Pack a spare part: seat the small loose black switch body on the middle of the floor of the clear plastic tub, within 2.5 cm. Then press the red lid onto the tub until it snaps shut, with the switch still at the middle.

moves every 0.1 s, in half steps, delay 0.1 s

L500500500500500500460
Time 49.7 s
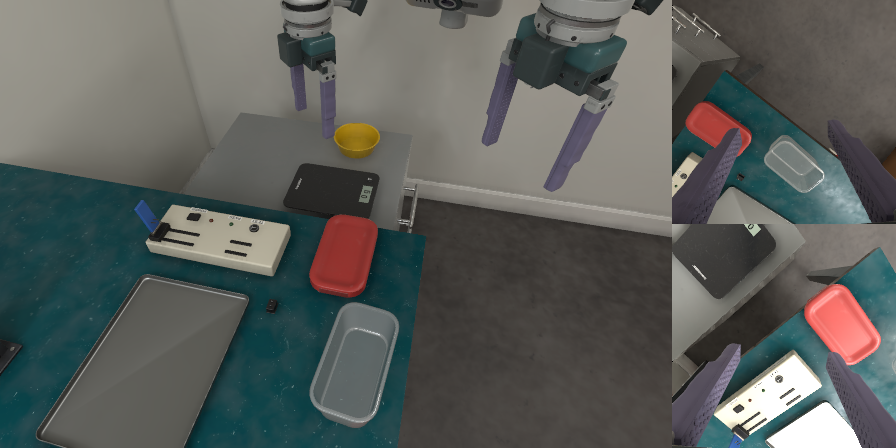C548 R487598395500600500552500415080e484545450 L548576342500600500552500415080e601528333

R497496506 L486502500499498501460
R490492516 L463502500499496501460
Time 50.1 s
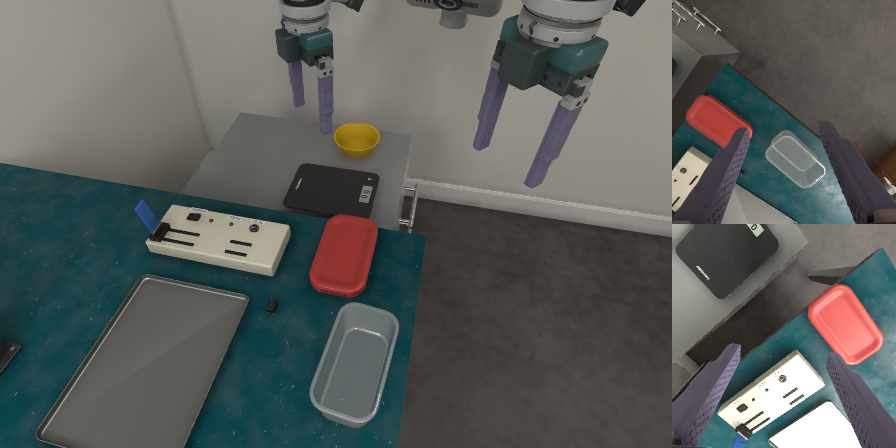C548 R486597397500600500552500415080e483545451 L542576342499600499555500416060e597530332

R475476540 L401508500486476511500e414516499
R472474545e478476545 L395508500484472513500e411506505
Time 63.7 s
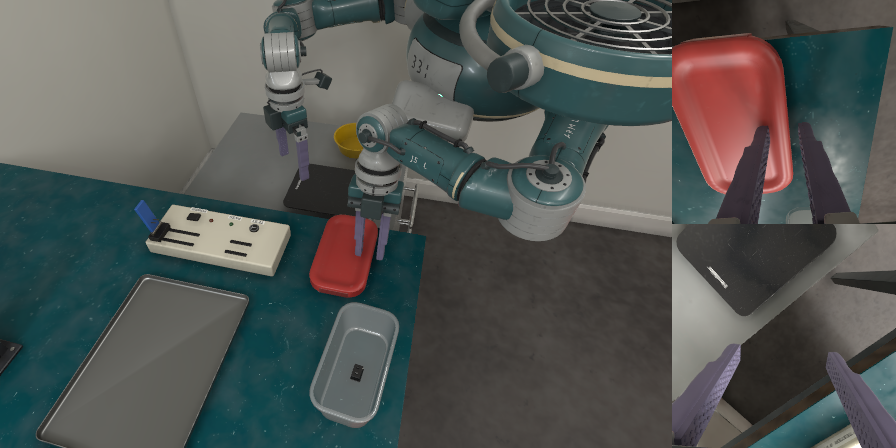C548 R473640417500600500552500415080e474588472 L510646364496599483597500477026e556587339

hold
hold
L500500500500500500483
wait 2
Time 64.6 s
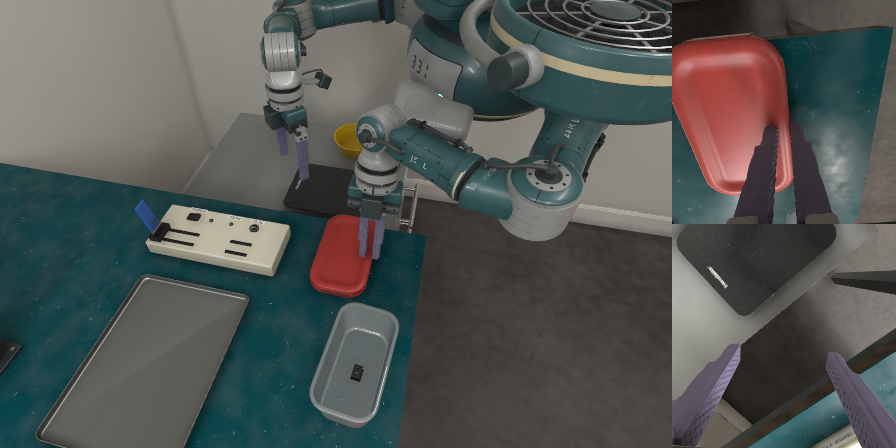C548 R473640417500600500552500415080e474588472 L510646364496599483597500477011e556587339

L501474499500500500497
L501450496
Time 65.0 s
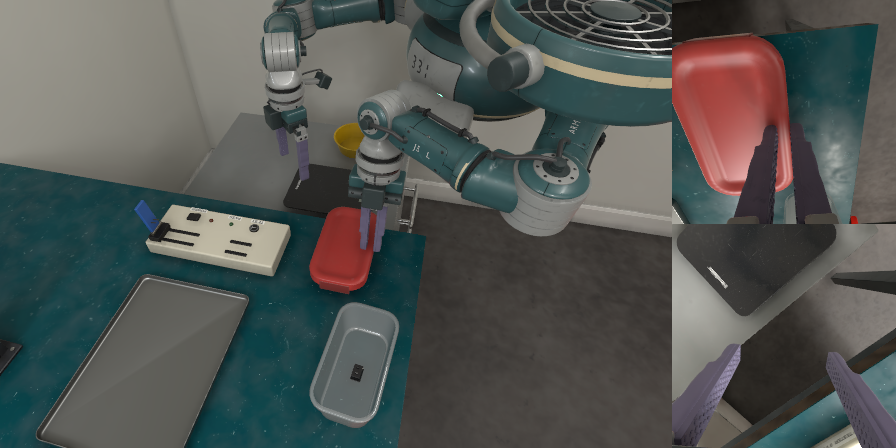C548 R473640417500600500552500415080e474588472 L510638363495598483597501476011e556584339

L507430436500504508500
L510452414499506510500
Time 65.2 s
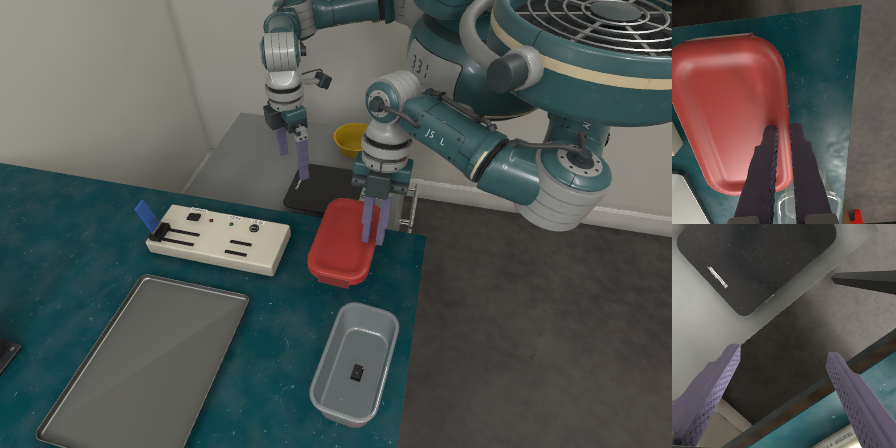C548 R473640417500600500552500415080e474588472 L510631360493598483597503475011e559580337

L512476402499506510500
L511490398497504508500
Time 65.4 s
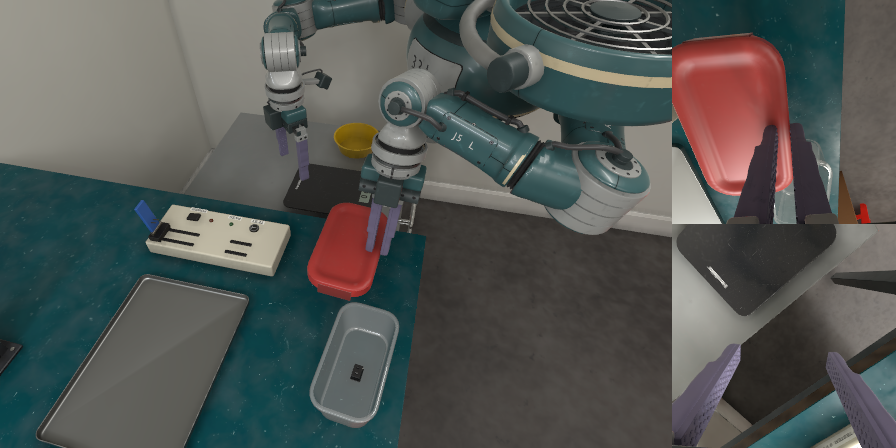C548 R473640417500600500552500415080e474588472 L512625348487598483596508472011e566578334

L511498401496504510500
L510500408497504508500
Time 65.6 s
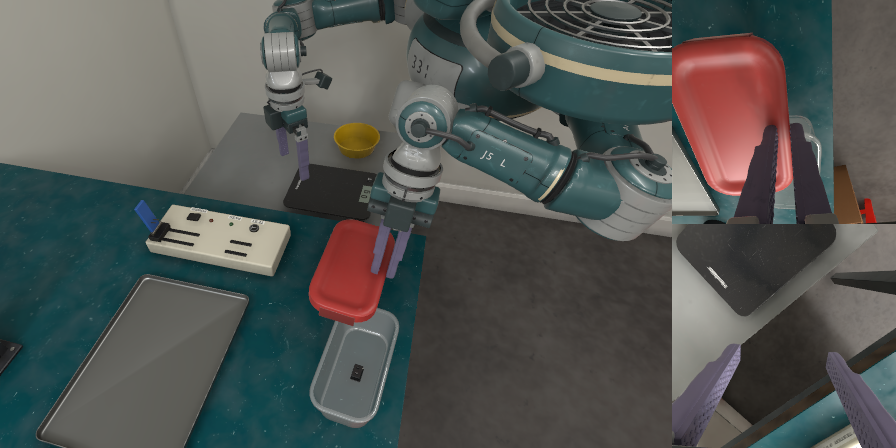C548 R473640417500600500552500415080e474588472 L513624336484597483595511471011e573578332

L508502429497504506500
L505500455
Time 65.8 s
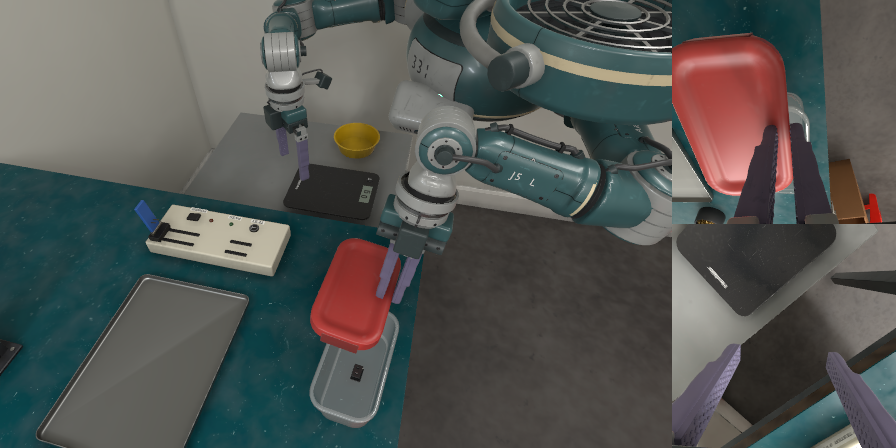C548 R473640417500600500552500415080e474588472 L514624329481597483594513470011e579579331

L503500477
L500500494
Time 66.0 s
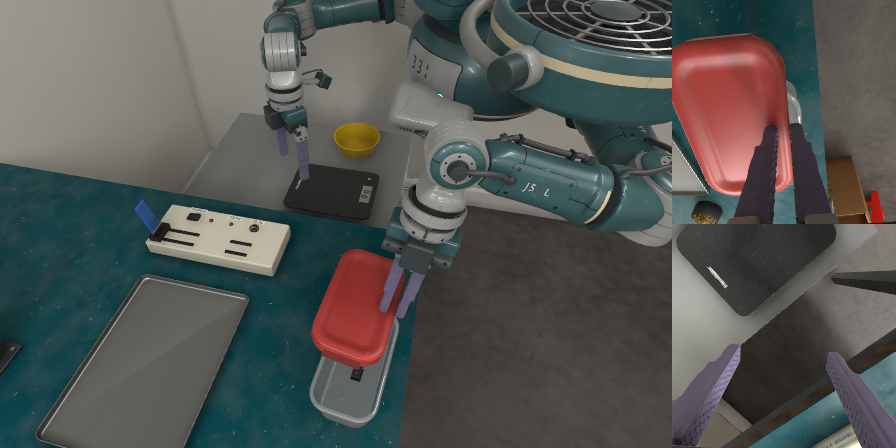C548 R473640417500600500552500415080e474588472 L515624323480596482594514469011e581579331

hold
hold
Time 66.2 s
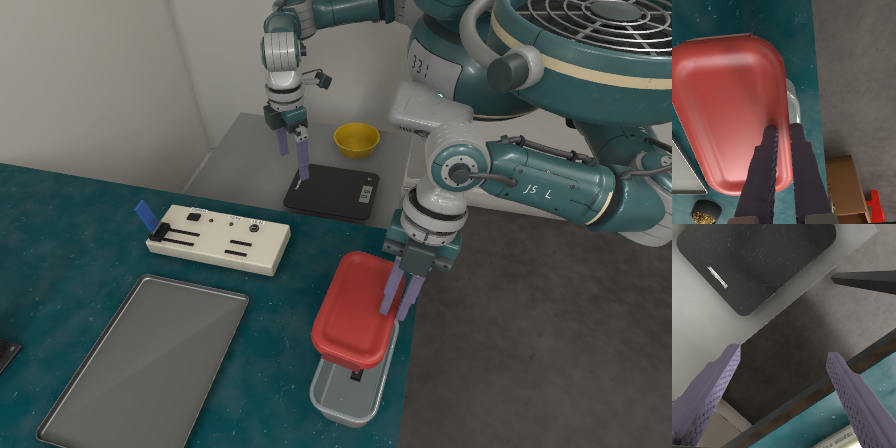C548 R473640417500600500552500415080e474588472 L515624323480596482594514469011e581579331

L501500479
L501502456
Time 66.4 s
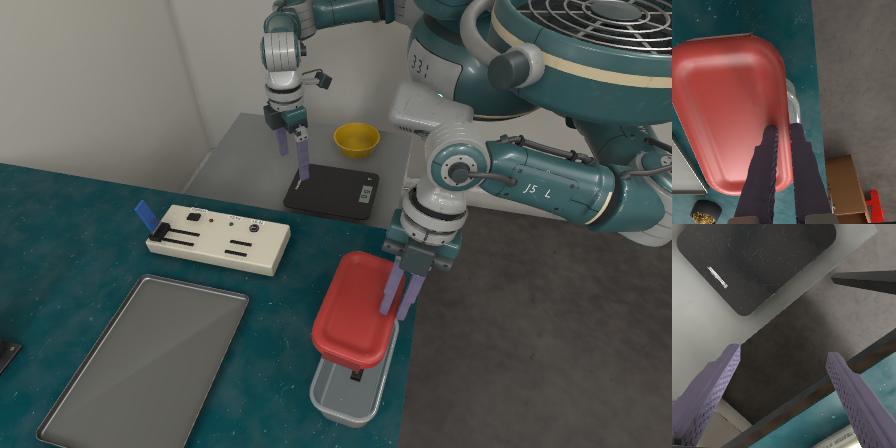C548 R473640417500600500552500415080e474588472 L515624323480596482594514469011e581579331

L503506443
L505510443
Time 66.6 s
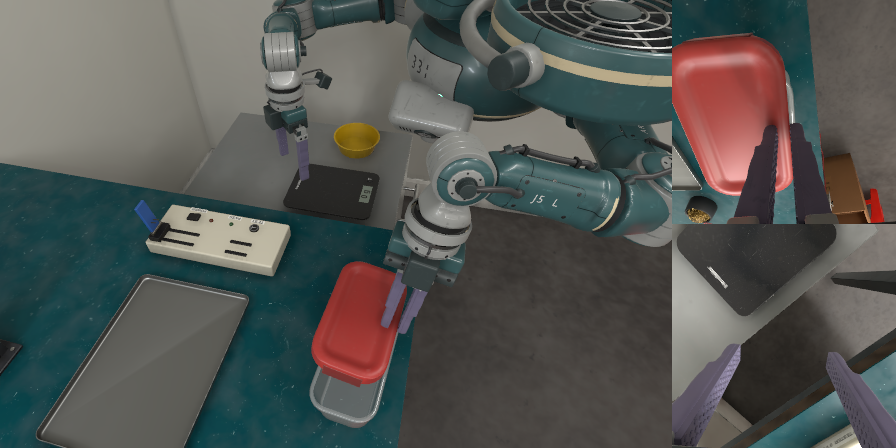C548 R473640417500600500552500415080e474588472 L515624318480596482594514469011e581579331

L503518460
L501524482
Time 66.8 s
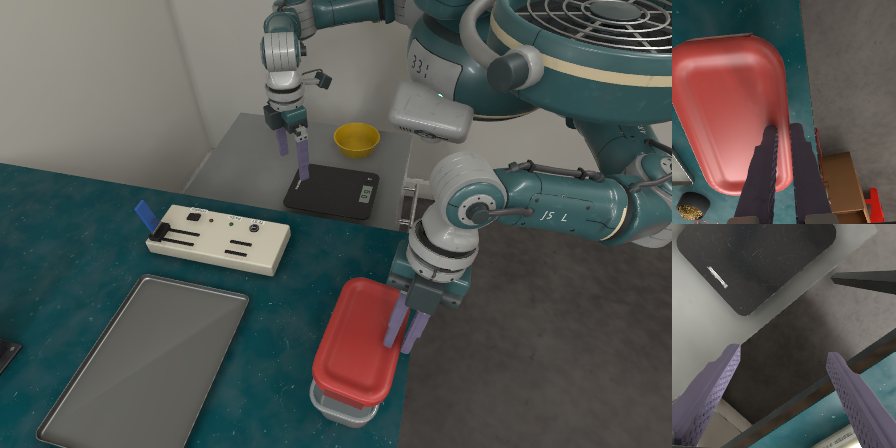C548 R473640417500600500552500415080e474588472 L515626312480596482594514469011e581580331

L500520494
L500514497
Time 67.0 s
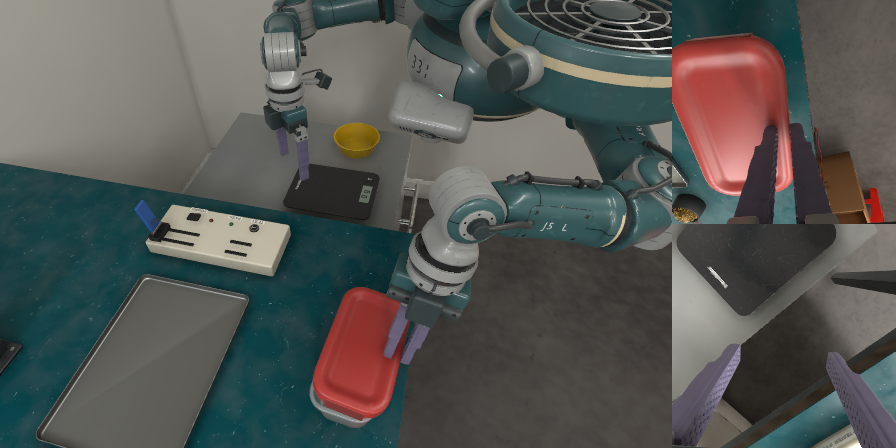C548 R473640417500600500552500415080e474588472 L516629309480596482594514469011e581581331

L500512500
L500510500
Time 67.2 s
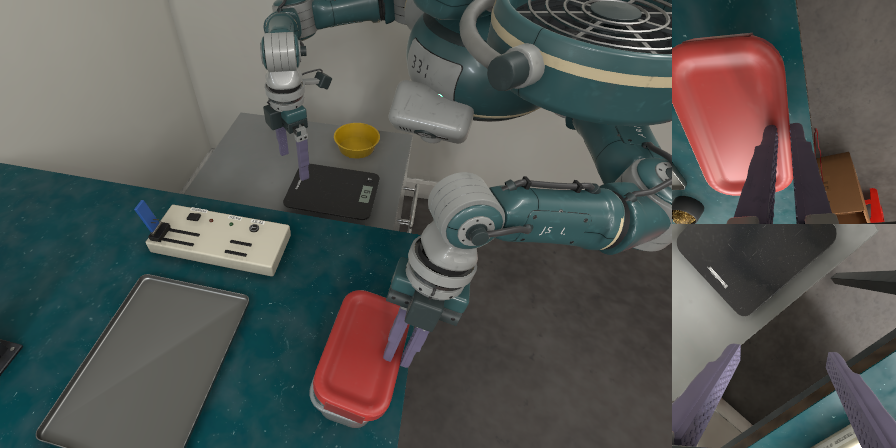C548 R473640417500600500552500415080e474588472 L516630309480596482594514469011e581581331

L499506496
L497502492
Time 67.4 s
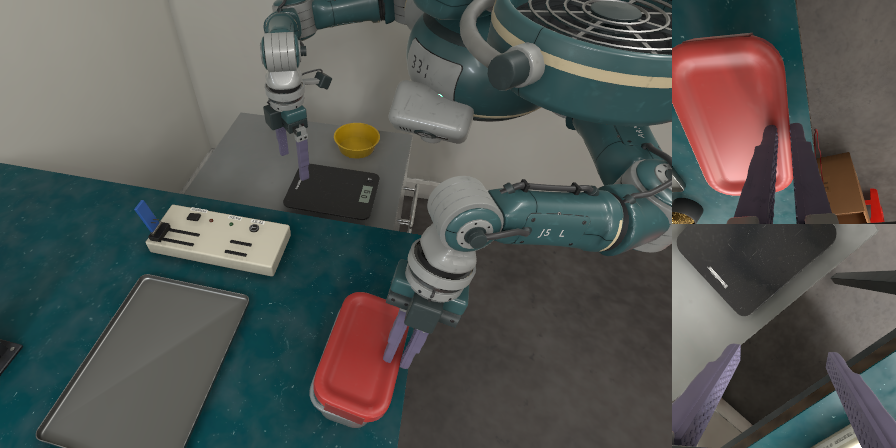C548 R473640417500600500552500415080e474588472 L516631309480596482594514469011e582582331

L497500492
L497500492501500501500
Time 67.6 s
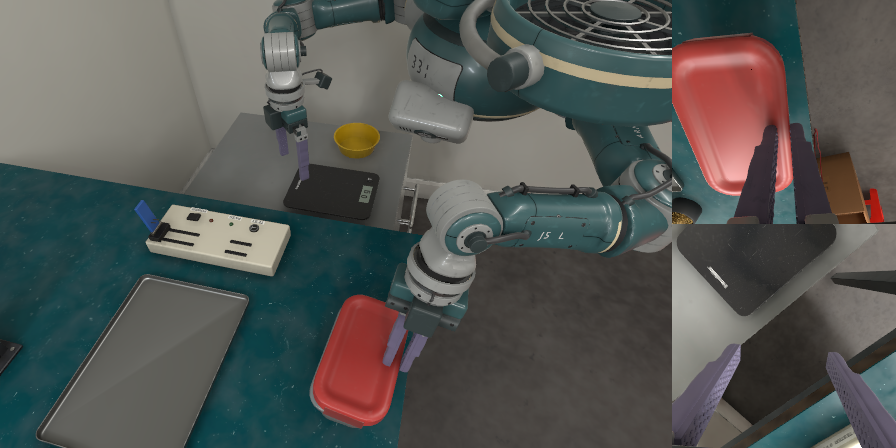C548 R473640417500600500552500415080e474588472 L515631308480596482594513469011e581582331

L496500496503500500500
L494500500507500499500
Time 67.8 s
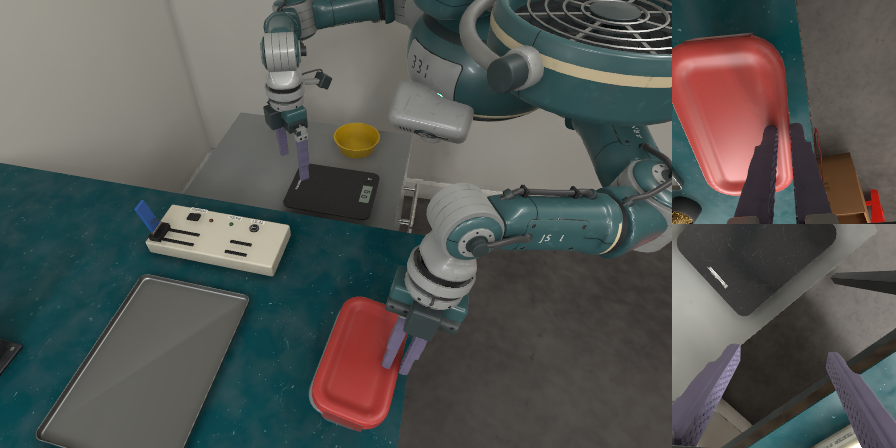C548 R473640417500600500552500415080e474588472 L515631307480596482594514469011e581582331

L492500500506500497500
L490500501504500496500
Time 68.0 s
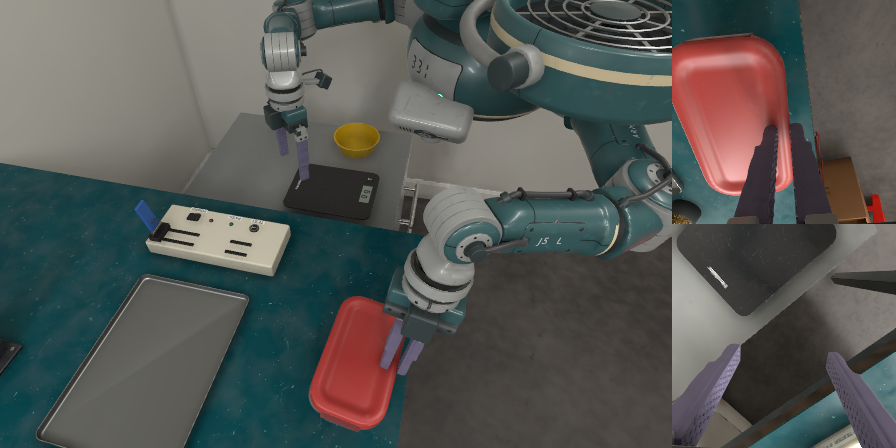C548 R473640417500600500552500415080e474588472 L514631307480597485594514469011e579582331

L493502501503500497500
L493500501503500497500
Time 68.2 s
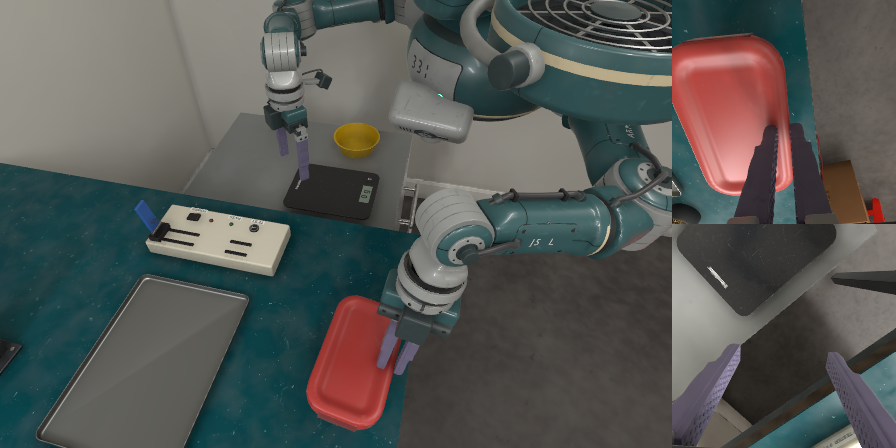C548 R473640417500600500552500415080e474588472 L513632307482597487594513469011e577582331

L496500501500500494500
L497500500496500490500
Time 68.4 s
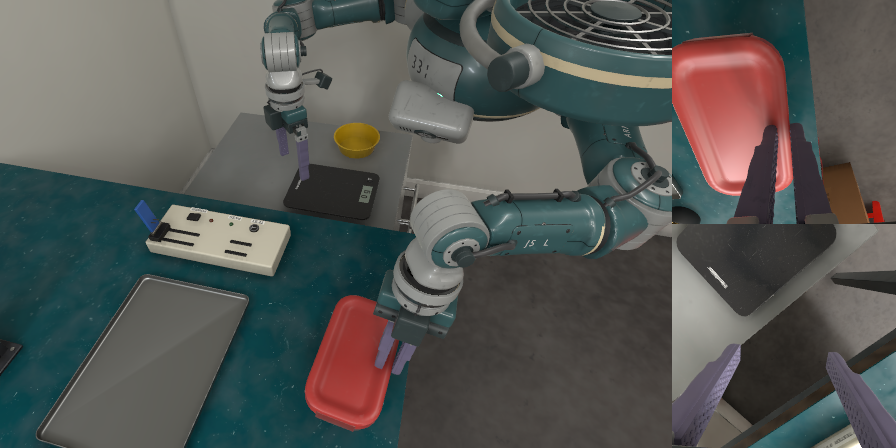C548 R474640417500600500552500415080e474588472 L513632308484598487594512469011e575582331

L497502500496500490500
L499502501496500490500
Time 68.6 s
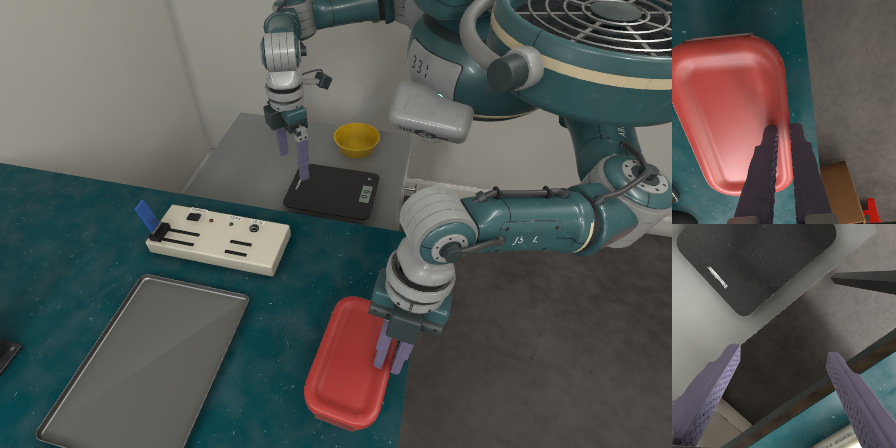C548 R473640417500600500552500415080e474588472 L512632308488598486595507469011e573581332

L500504500496500490500
L497504500497500492500
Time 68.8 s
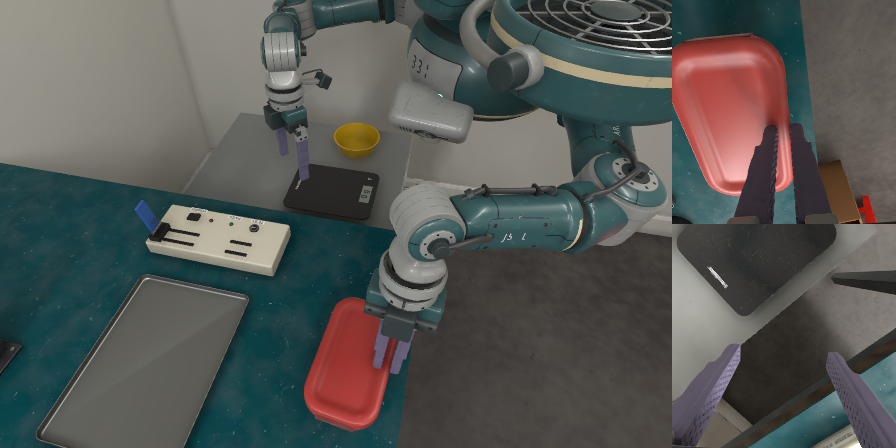C548 R473640417500600500552500415080e474588472 L512632308490598485595504469011e571581332

hold
L500500500
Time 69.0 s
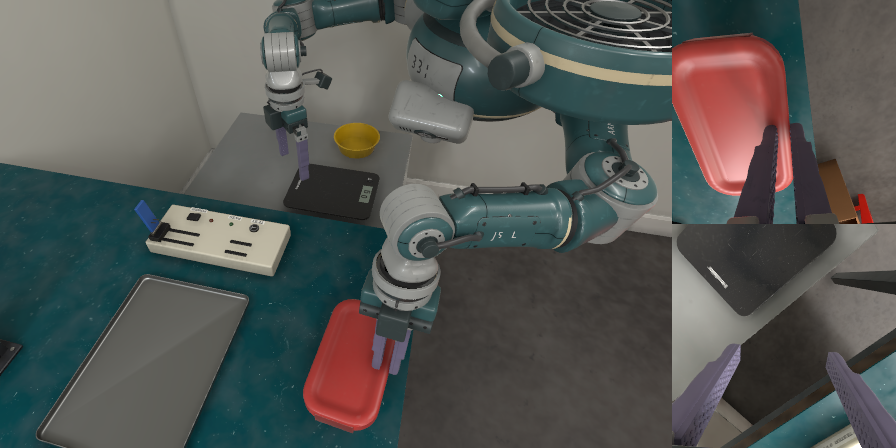C548 R473640417500600500552500415080e474588472 L512633308494598483595501469011e569581333

hold
hold
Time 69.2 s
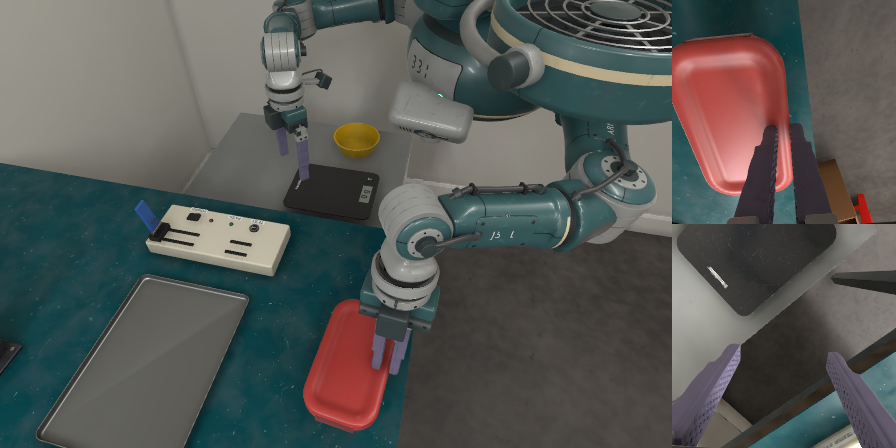C548 R473640417500600500552500415080e474588472 L512633308494598483595500469011e568581333

L500500500500500500508
hold
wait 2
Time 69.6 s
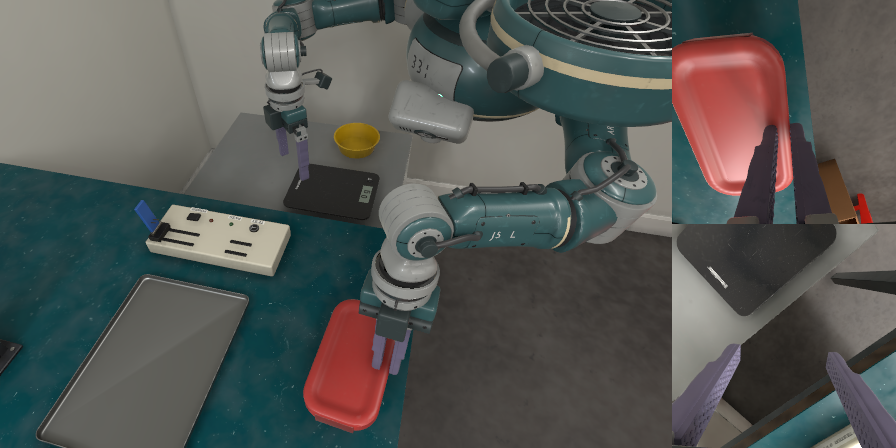C548 R473640417500600500552500415080e474588472 L512633308494598483595500469011e569581333

hold
hold
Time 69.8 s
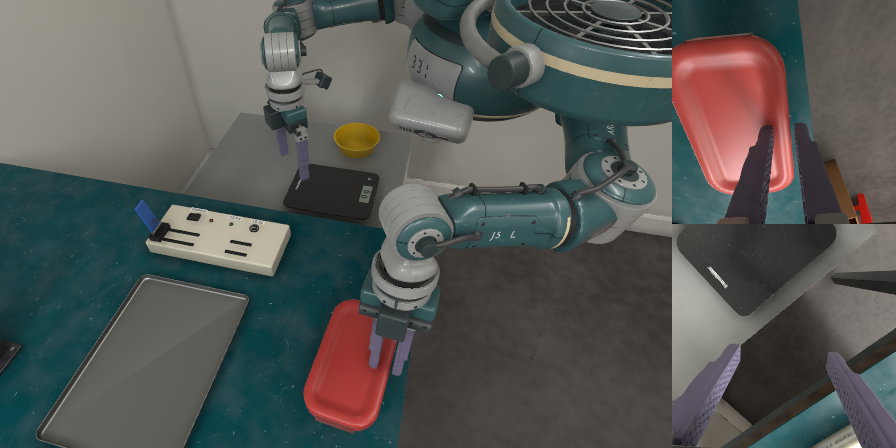C548 R473640417500600500552500415080e474588472 L512633308494598483595500469019e569581333

L500498500
L500488500
L497480500
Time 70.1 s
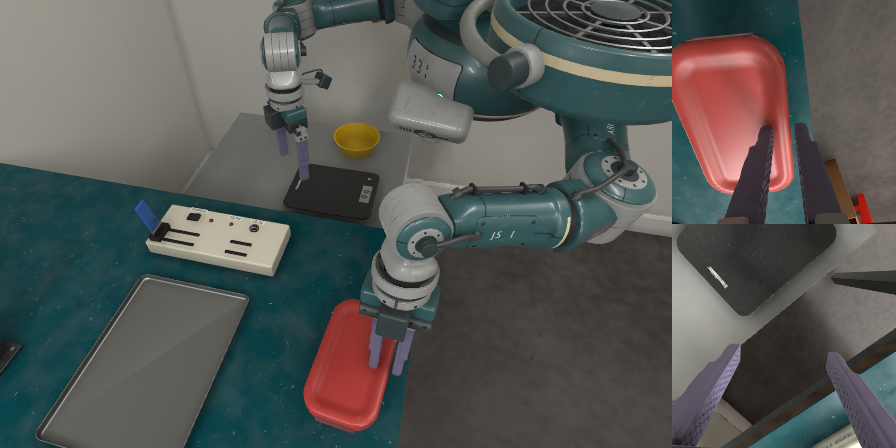C548 R473640417500600500552500415080e474588472 L512633308494598483595500469019e569581333

L483482503
L466488506
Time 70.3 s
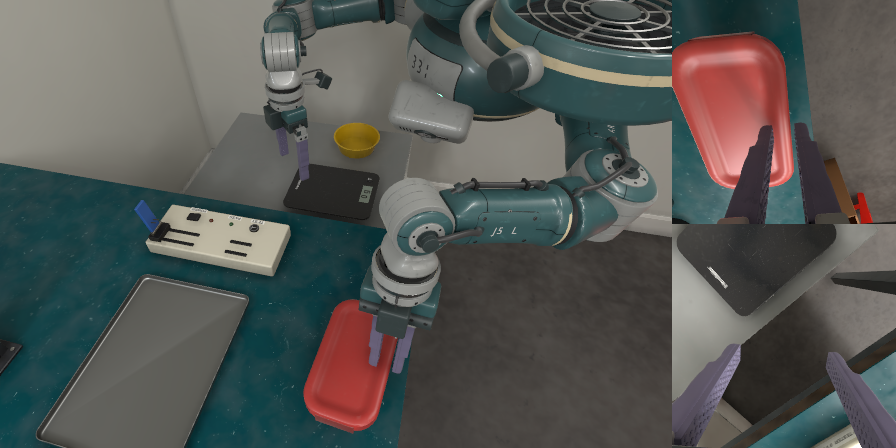C548 R473640417500600500552500415080e474588472 L512630308494598483595500469019e568580333

L453496507
L453506507
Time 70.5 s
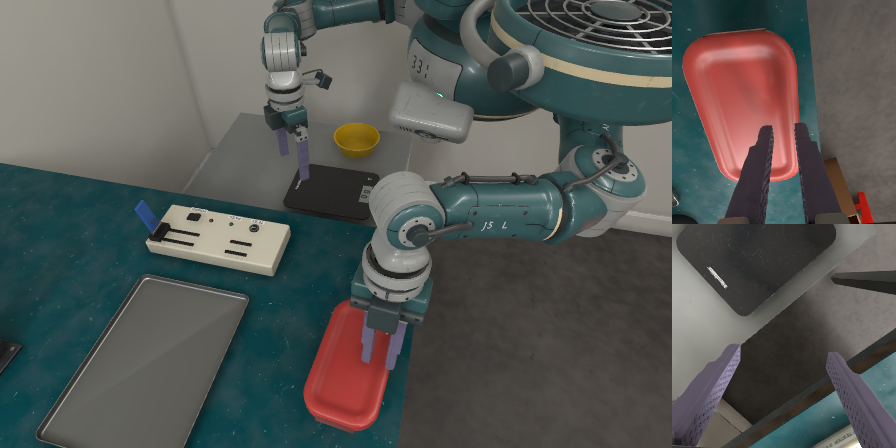C548 R473640417500600500552500415080e474588472 L508629308494598484595500469019e564579335

L469516506
L486522503
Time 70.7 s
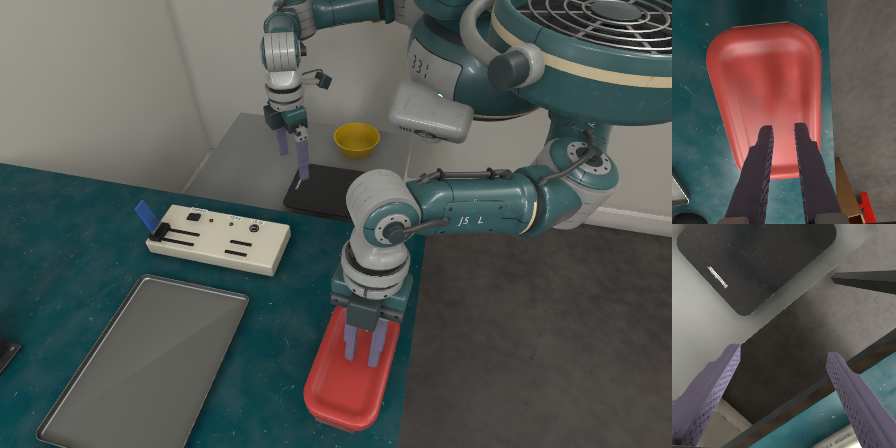C548 R473640417500600500552500415080e474588472 L503629309494598484595500469019e558579337

L496524501
L501520501
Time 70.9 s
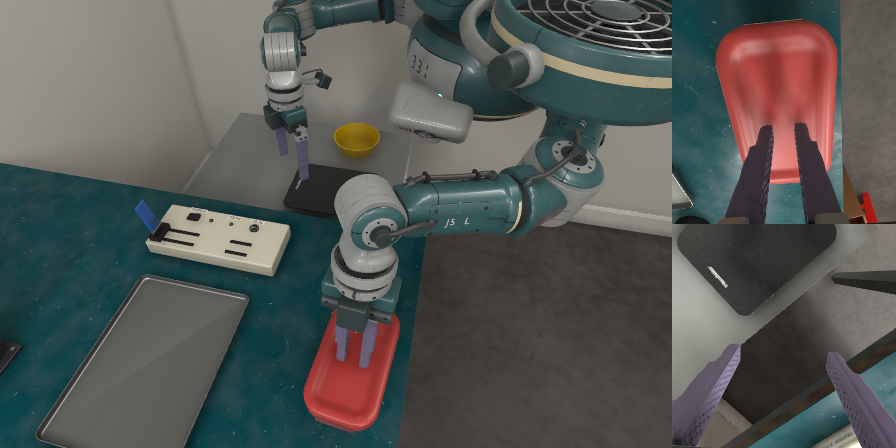C548 R473640417500600500552500415080e474588472 L501632309494598483595500469019e557580338

L504518501
L506522503
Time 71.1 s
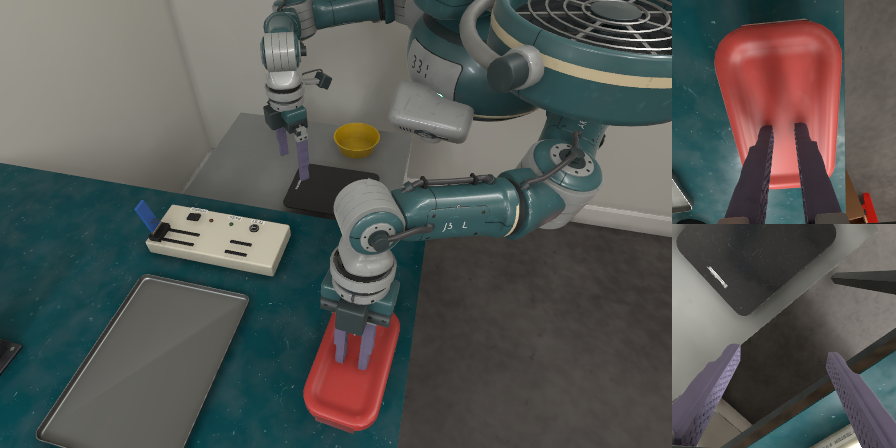C548 R473639417500600500552500415080e474588472 L501633310494598483595500469019e557580338

L506524503
L504526504
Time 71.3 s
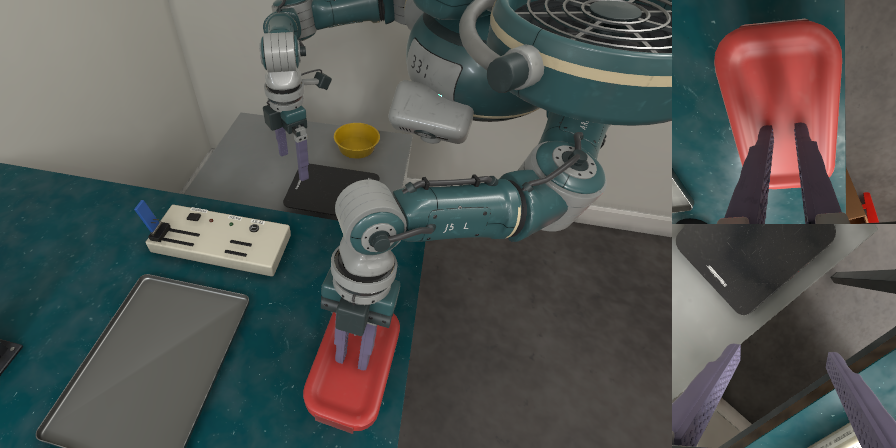C548 R473639417500600500552500415080e474588472 L501633310494598483595501469019e558581337

hold
L507526504
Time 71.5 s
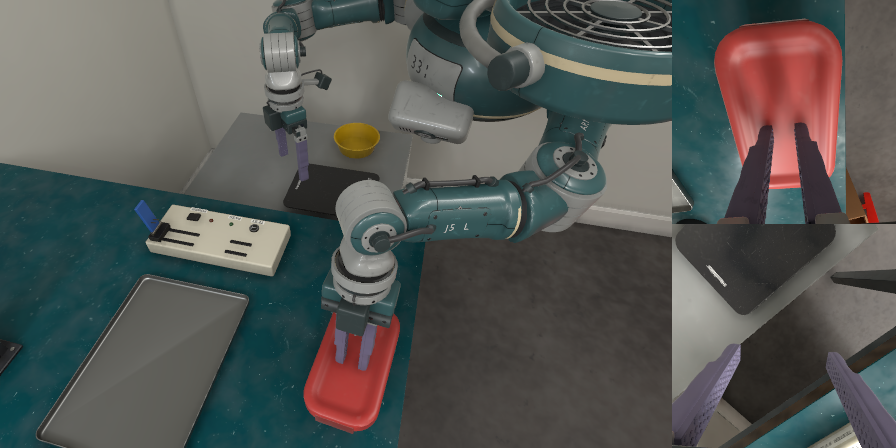C548 R473640417500600500552500415080e474588472 L501633310494598483595501469019e558581337

hold
hold
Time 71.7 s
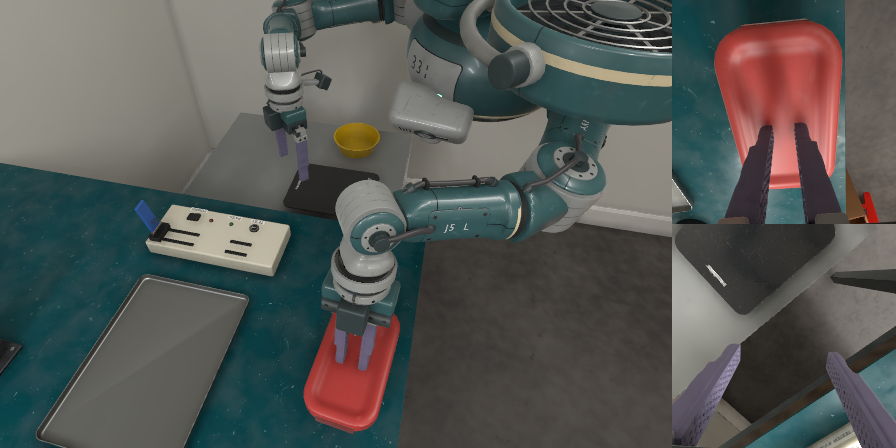C548 R473640416500600500552500415080e474588472 L501633310494598483595501469019e558581337

hold
L506508506503500497540
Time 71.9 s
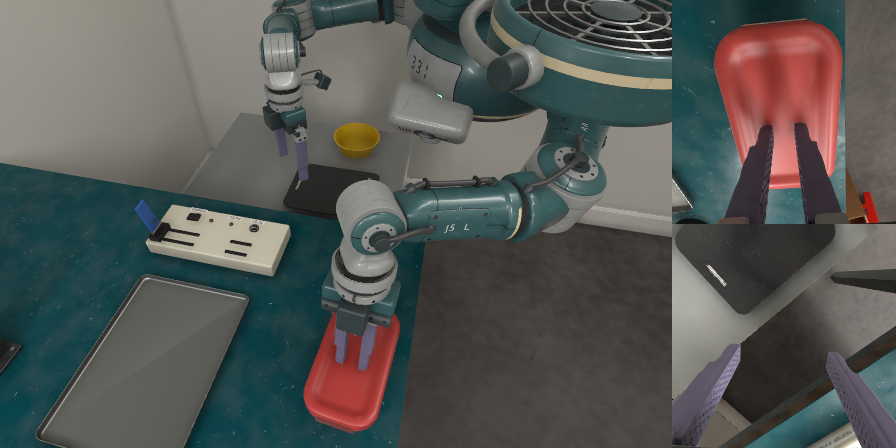C548 R473640416500600500552500415080e474588472 L501633310494598483595501469019e558581337

L509488508501500496540
Re500500500 L521468521500500497540e520480489
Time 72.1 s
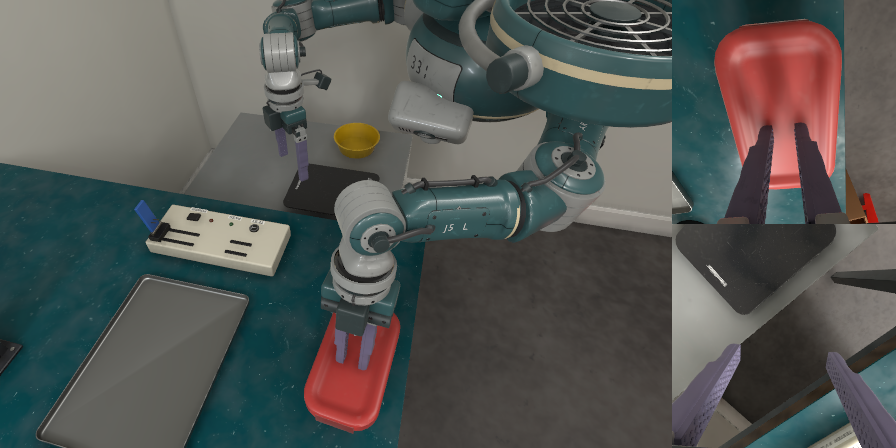C548 R473640417500600500552500415080e474588472 L502633310495599484595500469019e557581338

L531454528500500500540
L543456537501500499540
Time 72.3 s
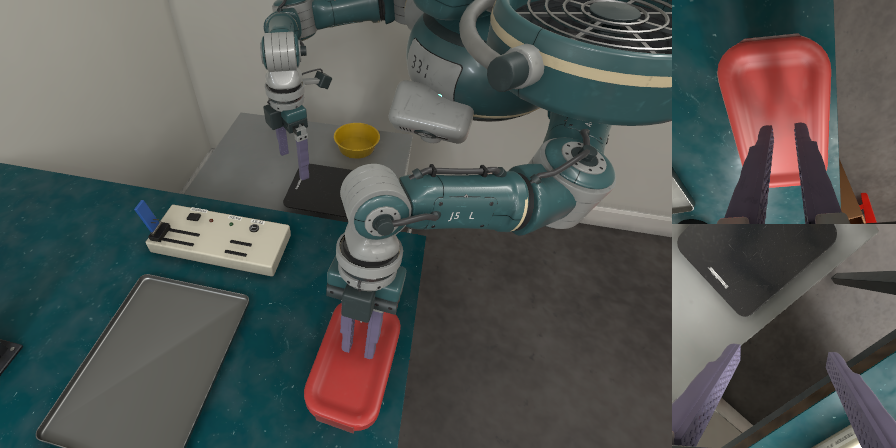C548 R473640417500600500552500415080e474588472 L503630312495599483595499469019e559579337

L548464545501500499540
L541476538501500499540
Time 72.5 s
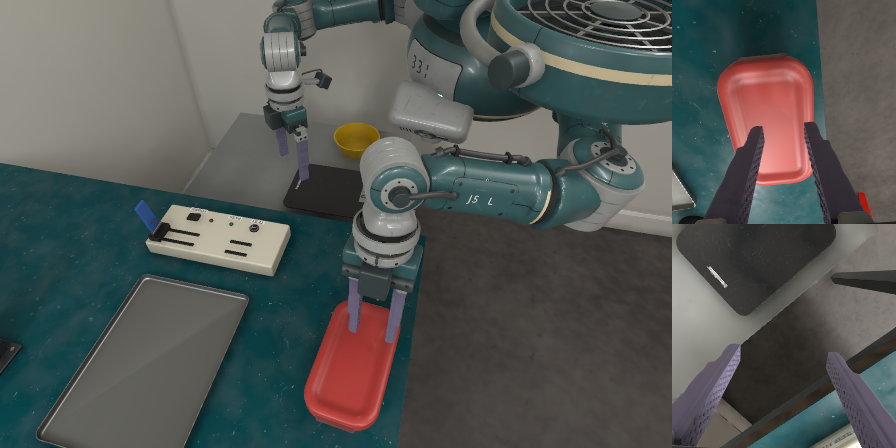C548 R473639417500600500552500415080e474588472 L508625316495599483595499469037e564577334

L530482527501500499534
L514490514
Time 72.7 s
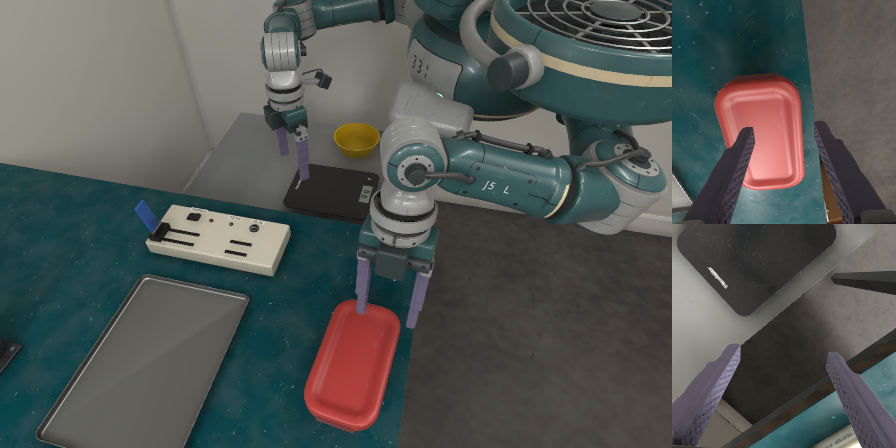C548 R474639417500600500552500415080e474588472 L513622321496599483595499469059e569577333

hold
hold
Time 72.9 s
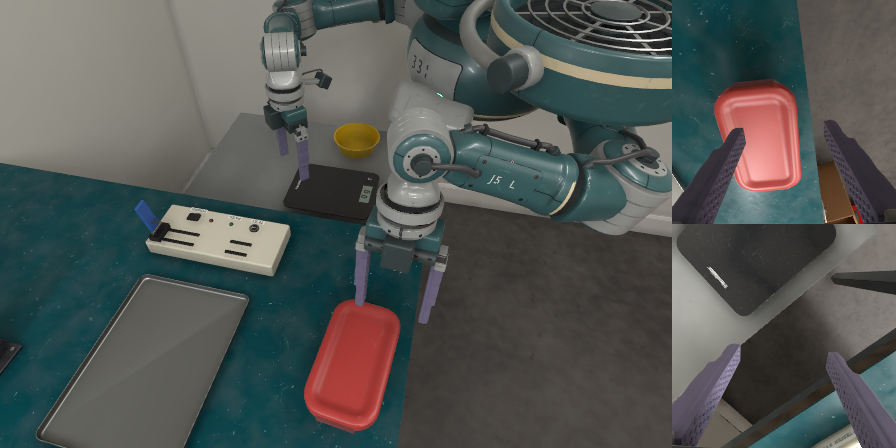C548 R473639417500600500552500415080e474588472 L514621322496599484595499469077e570577333

hold
hold
